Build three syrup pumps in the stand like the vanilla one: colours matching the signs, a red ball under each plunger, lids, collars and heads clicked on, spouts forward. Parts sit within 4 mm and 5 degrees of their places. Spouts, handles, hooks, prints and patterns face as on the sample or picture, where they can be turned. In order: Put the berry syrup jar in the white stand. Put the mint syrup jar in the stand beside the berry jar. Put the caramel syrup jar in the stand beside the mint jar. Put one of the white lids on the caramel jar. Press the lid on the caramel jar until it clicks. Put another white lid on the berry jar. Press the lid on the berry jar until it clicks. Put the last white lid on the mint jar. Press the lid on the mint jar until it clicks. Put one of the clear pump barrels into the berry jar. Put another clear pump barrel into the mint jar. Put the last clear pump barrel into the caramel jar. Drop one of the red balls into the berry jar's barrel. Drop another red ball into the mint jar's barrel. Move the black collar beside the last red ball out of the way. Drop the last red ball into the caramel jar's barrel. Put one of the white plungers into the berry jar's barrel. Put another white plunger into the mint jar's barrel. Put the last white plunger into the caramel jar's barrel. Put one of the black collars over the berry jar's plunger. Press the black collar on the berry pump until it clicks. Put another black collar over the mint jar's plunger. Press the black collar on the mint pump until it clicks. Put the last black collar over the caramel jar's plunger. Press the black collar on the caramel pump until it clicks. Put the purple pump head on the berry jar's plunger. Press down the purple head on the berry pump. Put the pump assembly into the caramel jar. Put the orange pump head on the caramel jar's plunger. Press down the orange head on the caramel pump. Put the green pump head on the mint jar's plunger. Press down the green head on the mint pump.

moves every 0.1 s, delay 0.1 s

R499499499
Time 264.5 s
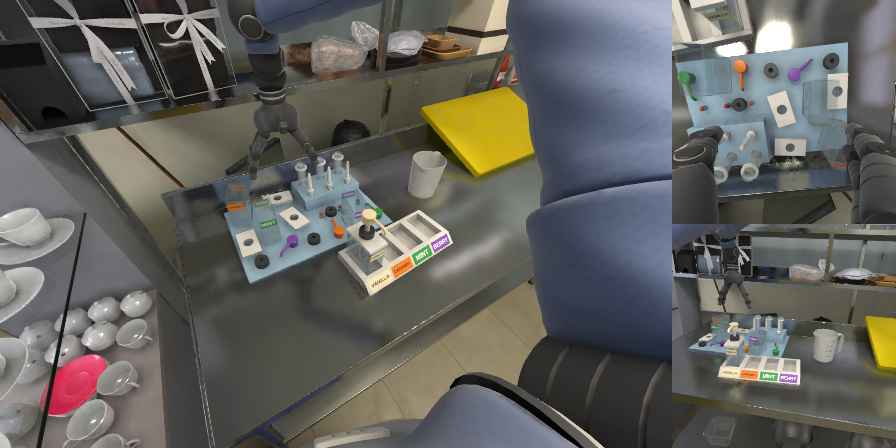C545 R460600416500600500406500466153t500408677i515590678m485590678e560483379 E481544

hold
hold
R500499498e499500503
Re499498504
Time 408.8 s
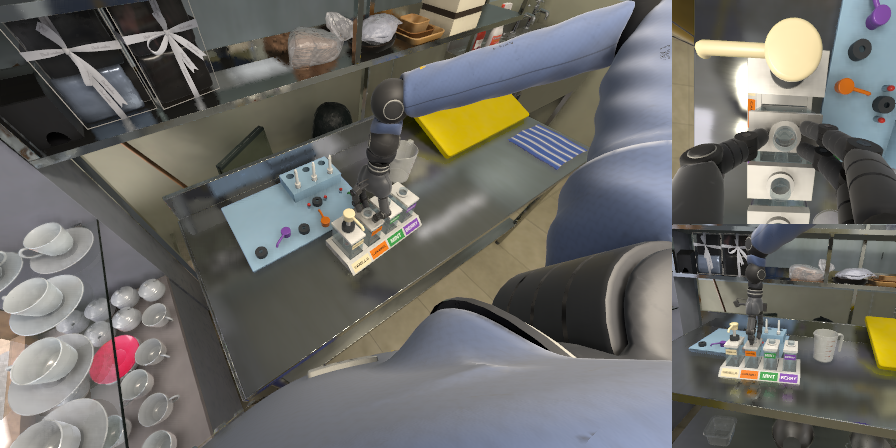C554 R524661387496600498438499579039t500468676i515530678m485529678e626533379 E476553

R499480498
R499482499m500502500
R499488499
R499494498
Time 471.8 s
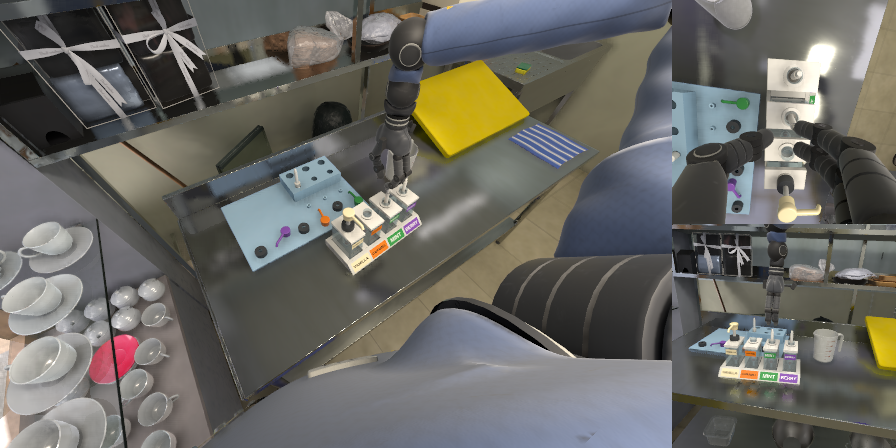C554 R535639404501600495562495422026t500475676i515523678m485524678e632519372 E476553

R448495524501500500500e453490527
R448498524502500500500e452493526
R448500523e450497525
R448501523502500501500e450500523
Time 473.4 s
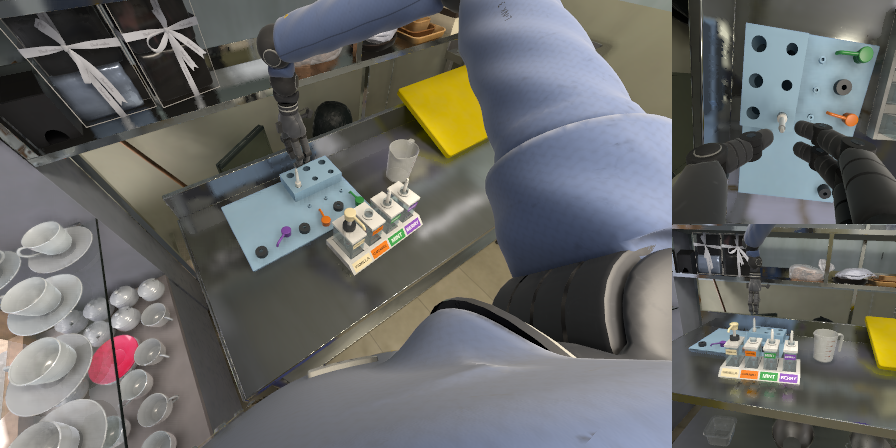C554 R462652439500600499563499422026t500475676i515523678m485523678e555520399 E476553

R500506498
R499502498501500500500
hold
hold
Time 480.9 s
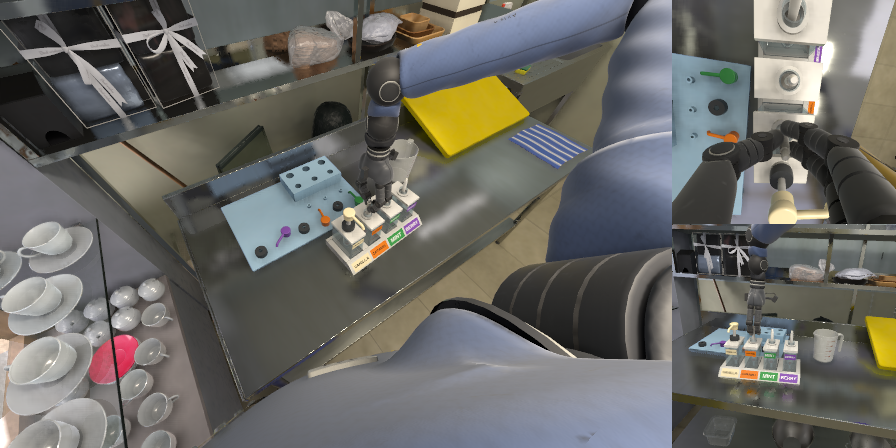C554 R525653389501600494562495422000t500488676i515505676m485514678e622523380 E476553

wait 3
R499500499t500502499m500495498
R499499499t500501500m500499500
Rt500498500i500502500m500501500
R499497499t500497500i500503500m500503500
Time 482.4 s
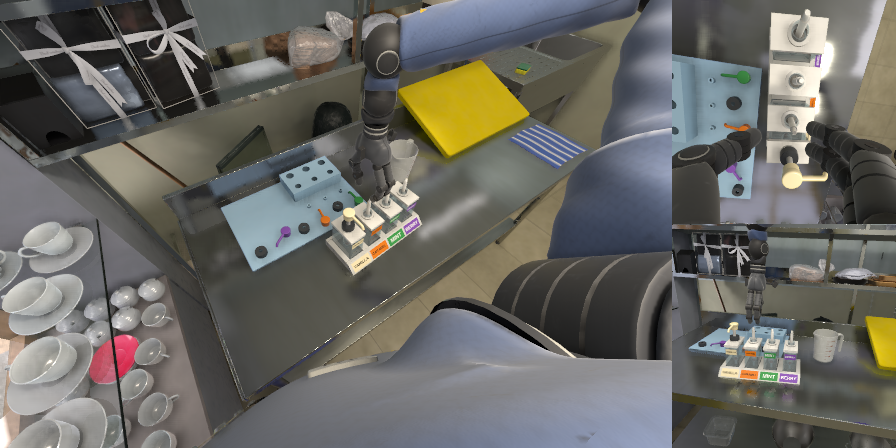C554 R521638394500600494562495422060t500458677i515540678m485541678e621516379 E476553

R467493536e465492517
R470499532502500500500e469497515
R475509527e474504514
R478517524502500501500e474509514
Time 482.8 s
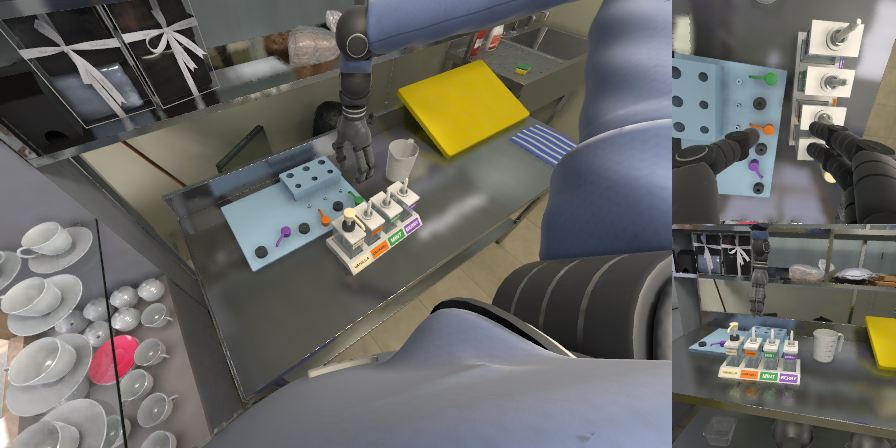C554 R508637408501600495562496422063t500457677i515542678m485542678e607512385 E476553

R482529519502500501500e477516514
R484538517503500501500
R488546512
R491552509503501500500
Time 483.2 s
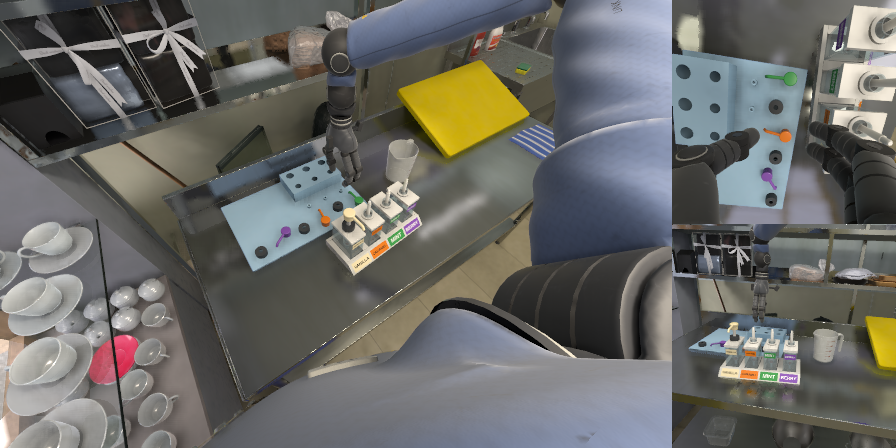C554 R501650417500600497563497422063t500457677i515542678m485542678e596517391 E476553

R494555505e485531511
R496554502503500501500e487530509
R498548500
R500539499e497533505
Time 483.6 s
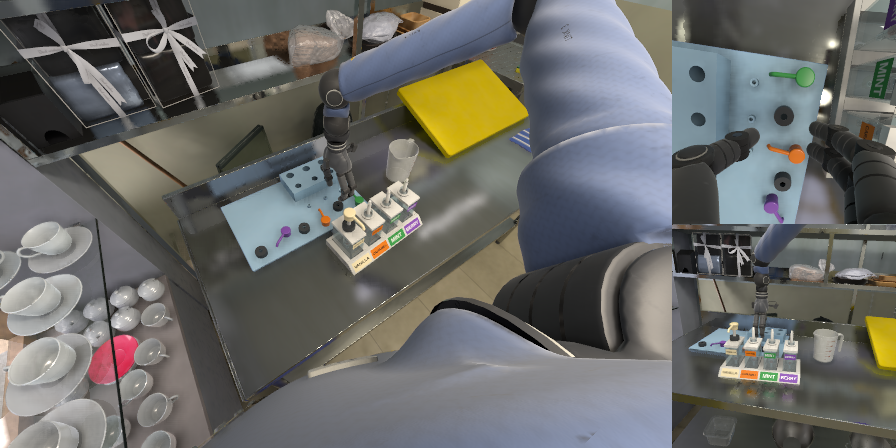C554 R498672420501600499562499422063t500457677i515542678m485542678e589528395 E476553

R501526498e504531502
R501515498e504523501
R500506499e504514500
hold
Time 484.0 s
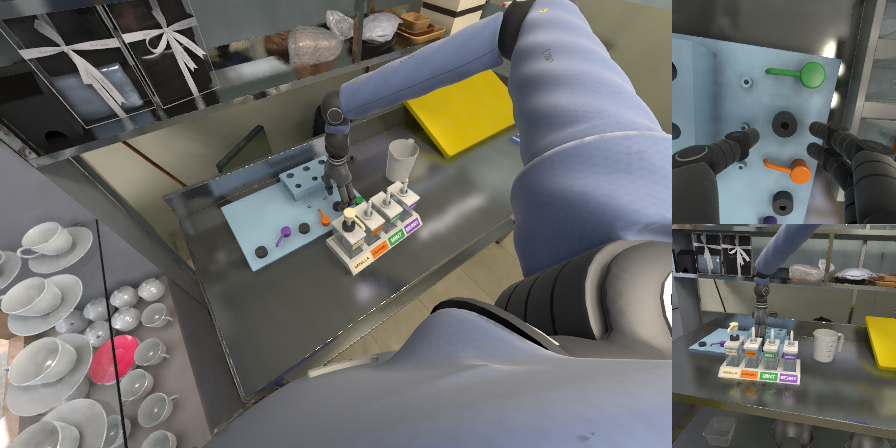C554 R498683420500600500562500422063t500457677i515542678m485542678e589540397 E476553

R499500498
hold
hold
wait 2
R501504499t500505500i500495500m500495500
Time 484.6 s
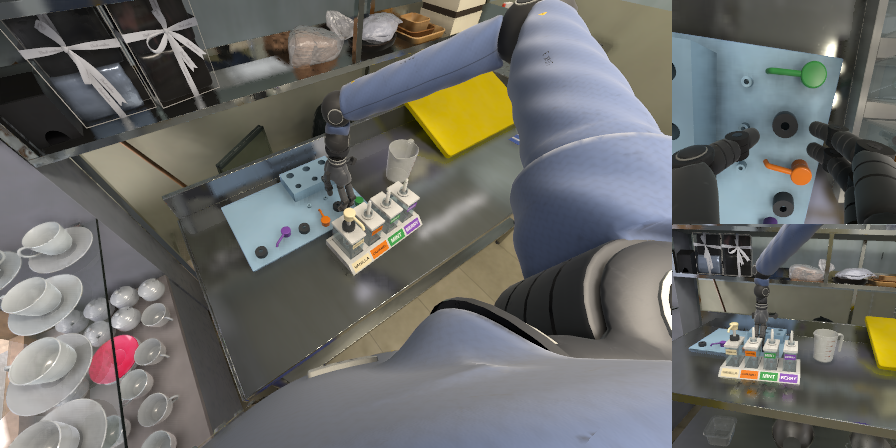C554 R498683420500600500562500422063t500457677i515542678m485542678e589541397 E476553

R502510500
R502516500t500505500i500495500m500495500
R501516500t500505500i500495500m500494500
R500513500t500505500i500495500m500494500
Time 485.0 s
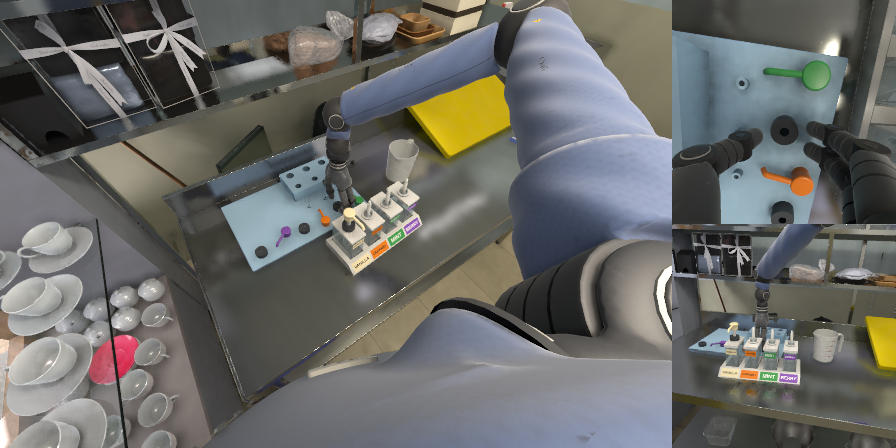C554 R499688420500600500562500422054t500461677i515537678m485537678e589543397 E476553

R500508499t500505500i500494500m500494500
R500504498t500505500i500494500m500494500
R500502498t500505500i500494500m500494500
Rt500505500i500494500m500494500
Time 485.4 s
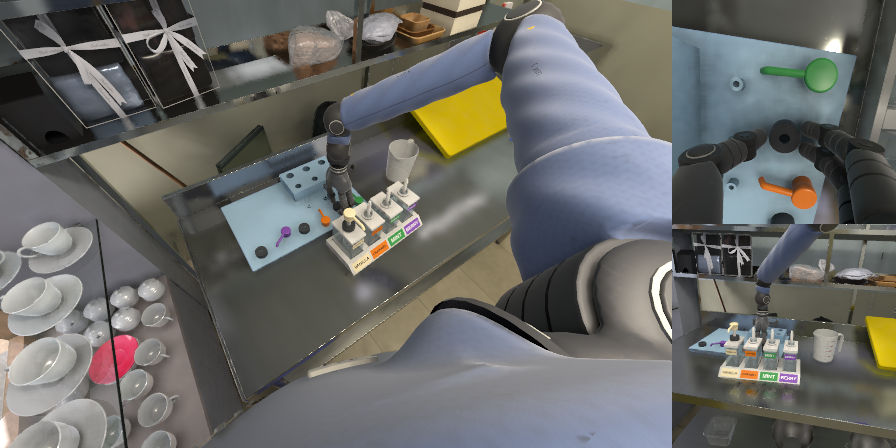C554 R499692420500600500562500422040t500468677i515531678m485530678e588546397 E476553

R499500499t500505500i500494500m500494500
Rt500502500i500494500m500494500
Rt500499500i500499500m500493500
Rt500499500m500493499
Ri500500499m500492499
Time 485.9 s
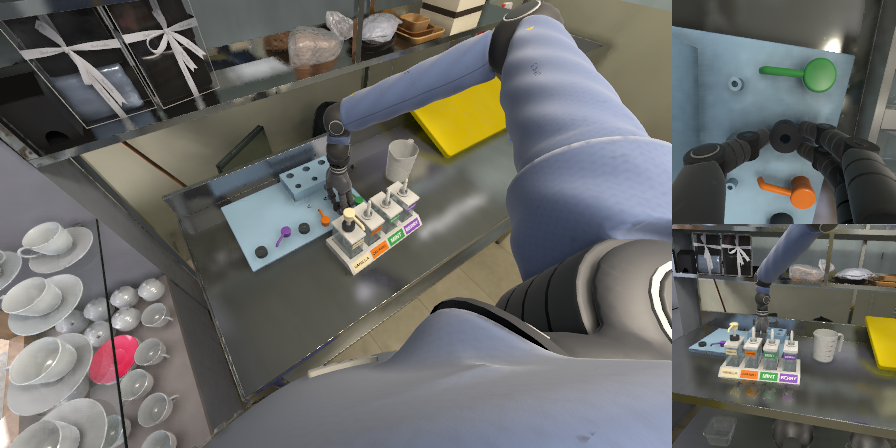C554 R499692420500600499562500422036t500470677i515528679m485528679e588546398 E476553

hold
R499499500
R499495500t500502499i500498499m500496498
R500485499t500506498i500496499m500496498
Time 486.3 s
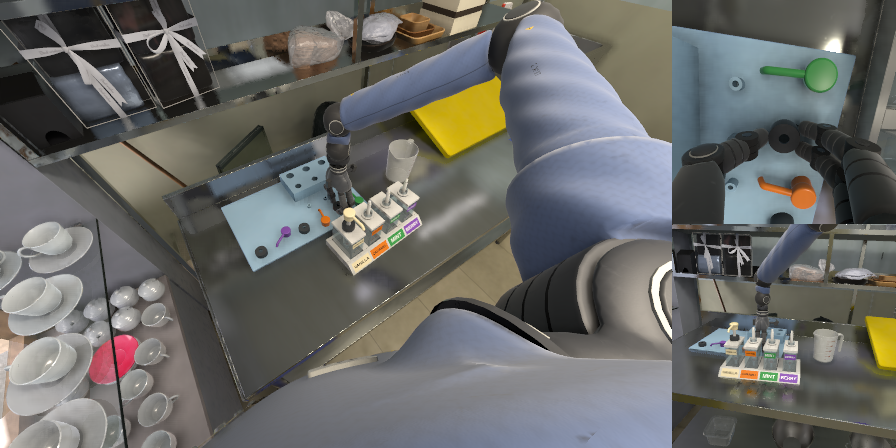C554 R499692421500600499562500422036t500469677i515528678m485525679e588546398 E476553

R501472498t500509498i500495499m500496498
R503459497t500505499i500498500m500497499e512478495
R508451497t500505499i500497500m500496499e515473493
R514448496t500506499i500496499m500495499e521472490
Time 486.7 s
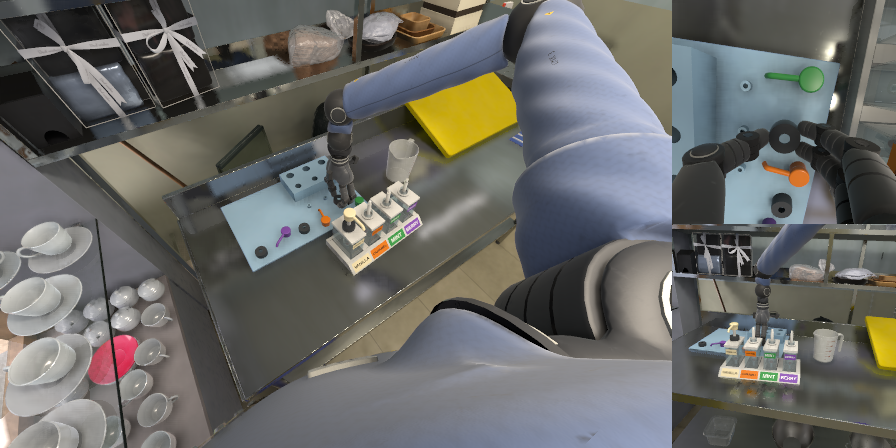C554 R500680420499600500562501422034t500470677i515527678m485526678e591540396 E476553

R519448495t500507498
R526452495i500495499m500494499
R531455495t500508497i500494498m500493498
R536459494m500492498
